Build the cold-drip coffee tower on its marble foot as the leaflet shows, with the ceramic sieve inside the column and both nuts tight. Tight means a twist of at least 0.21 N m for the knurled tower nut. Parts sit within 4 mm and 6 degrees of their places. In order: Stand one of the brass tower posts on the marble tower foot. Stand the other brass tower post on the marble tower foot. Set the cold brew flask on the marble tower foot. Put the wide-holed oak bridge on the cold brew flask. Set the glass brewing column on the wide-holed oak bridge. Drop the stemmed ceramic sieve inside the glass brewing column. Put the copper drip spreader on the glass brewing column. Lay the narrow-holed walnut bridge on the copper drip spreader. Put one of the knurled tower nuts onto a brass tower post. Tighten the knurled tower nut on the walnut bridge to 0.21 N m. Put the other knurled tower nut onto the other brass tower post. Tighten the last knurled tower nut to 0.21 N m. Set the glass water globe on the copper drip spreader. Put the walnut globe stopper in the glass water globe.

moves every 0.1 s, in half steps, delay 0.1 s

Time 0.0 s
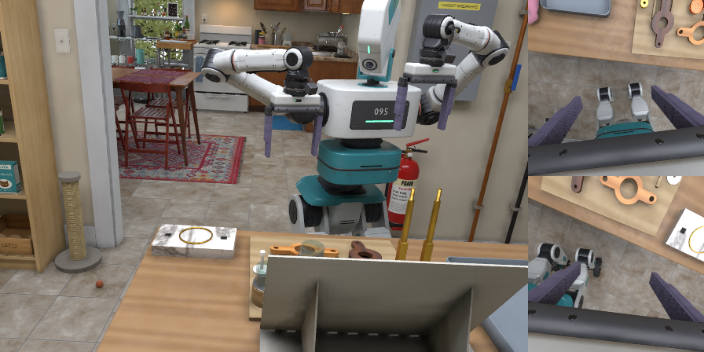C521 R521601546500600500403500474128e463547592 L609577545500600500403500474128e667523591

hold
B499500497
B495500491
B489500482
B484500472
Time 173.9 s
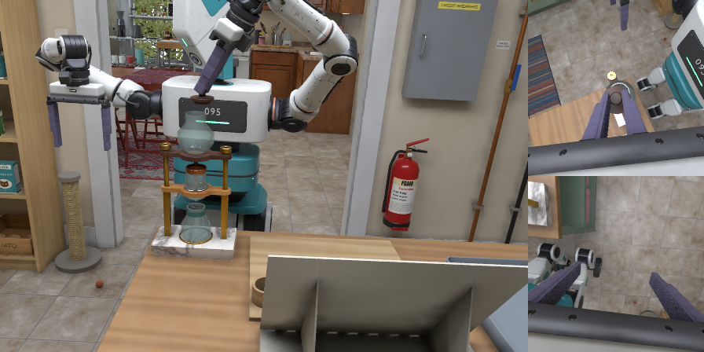C521 R376601539500600500400500505128e334547601 L461551506453587512525500597022e547529536

L488520507501502503500
Le504510491
hold
hold
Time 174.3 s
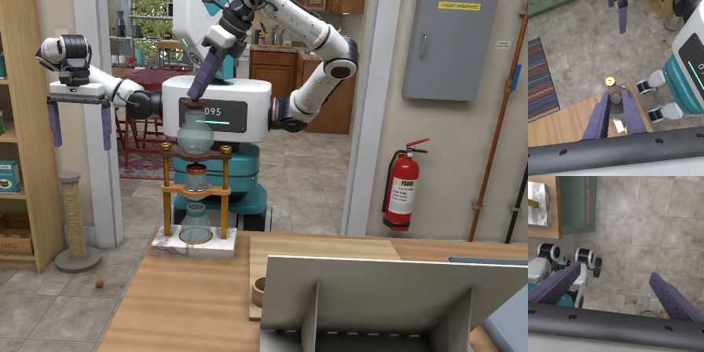C521 R376601539500600500400500505128e334547601 L458554508452587513526500597022e547531534

L500506500
L500512500
L501516498
L503516499
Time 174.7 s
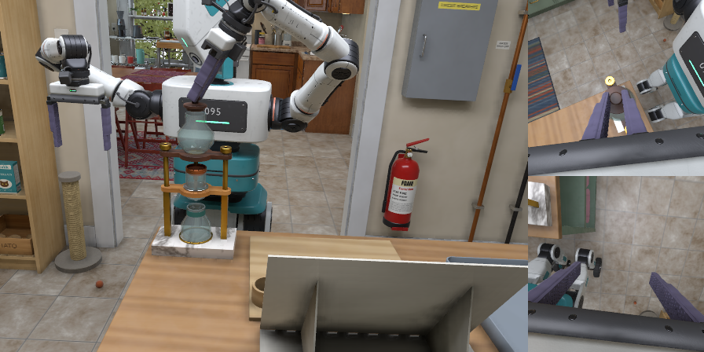C521 R376601539500600500400500505128e334547601 L458556508452587513526500597022e548532534

L500516500
L500518500
hold
hold
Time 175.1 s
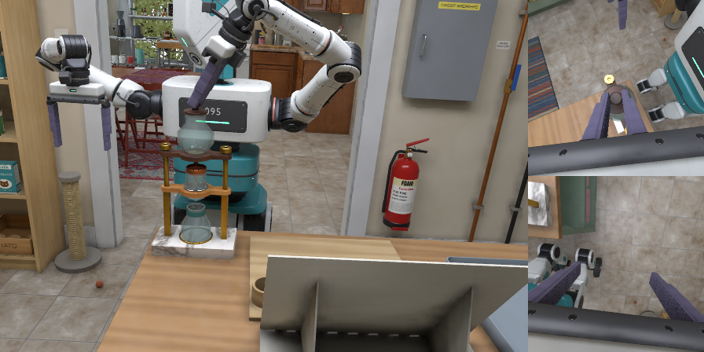C521 R376601539500600500400500505128e334547601 L458560508452587513526500597022e549533533

hold
L500502500501500498520
hold
hold
hold
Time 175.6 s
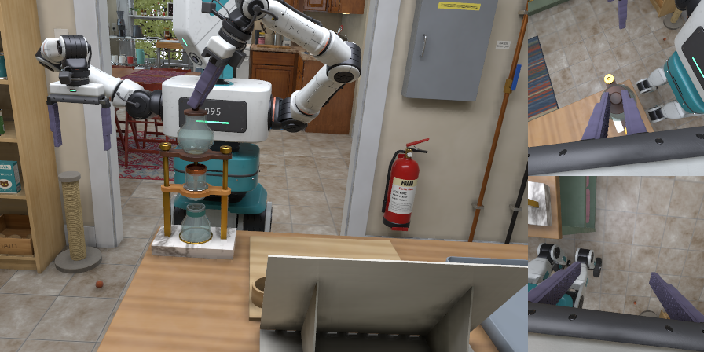C521 R376601539500600500400500505128e334547601 L458560508452587513526499597022e549533533

hold
hold
L502496501
L510482498
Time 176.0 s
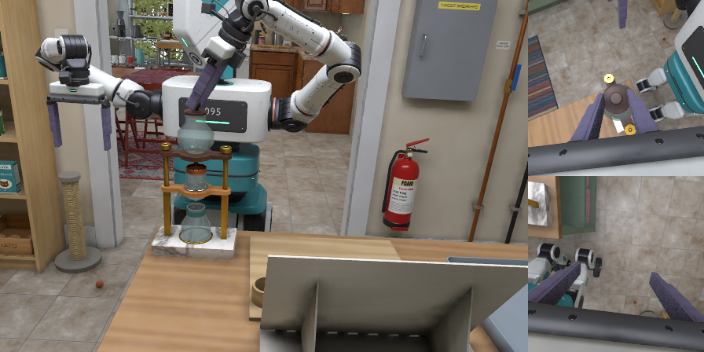C521 R376601539500600500400500505128e334547601 L459560508453587514526499597042e549533533

L519466498
L531460508e511486519
L543458521
L554462539
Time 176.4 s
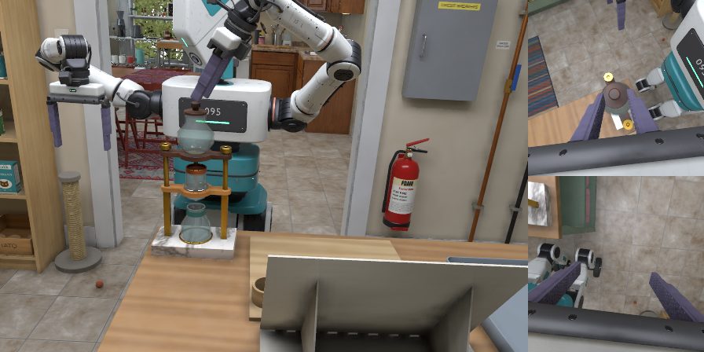C521 R376601539500600500400500505128e334547601 L463554508452587514526499597042e550532535

L559468553
L550476548
L535484532500500500500
L515492514e513496515
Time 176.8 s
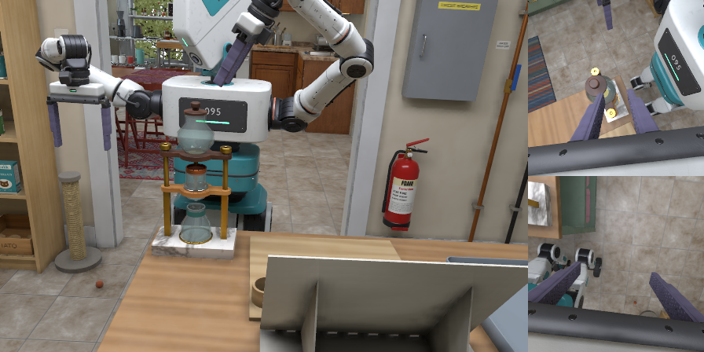C521 R376601539500600500400500505128e334547601 L475547518452587513526500597042e559531541

L505498504
L499500502
hold
hold
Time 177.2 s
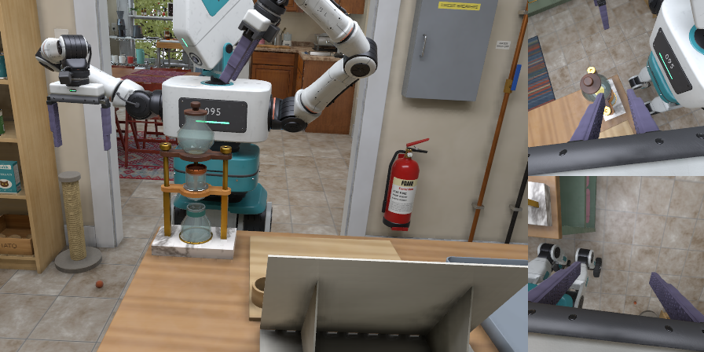C521 R376601539500600500400500505128e334547601 L477546520452587513526500597042e561531543

hold
hold
hold
hold
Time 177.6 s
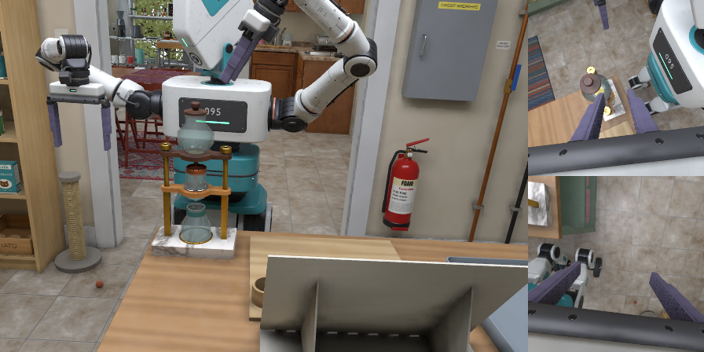C521 R376601539500600500400500505128e334547601 L477546520452587513526500597042e561531543

hold
hold
hold
hold
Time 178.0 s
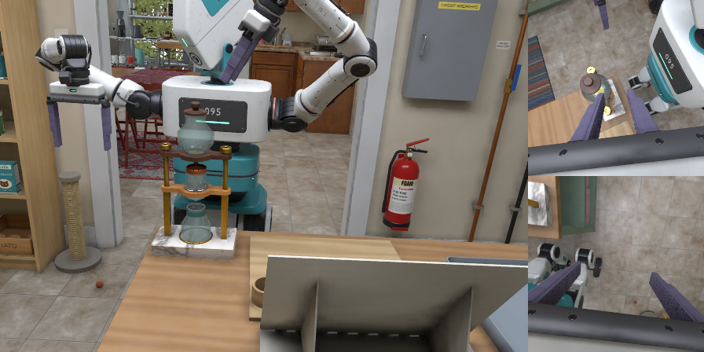C521 R376601539500600500400500505128e334547601 L477546520452587513526500597042e561531543

done
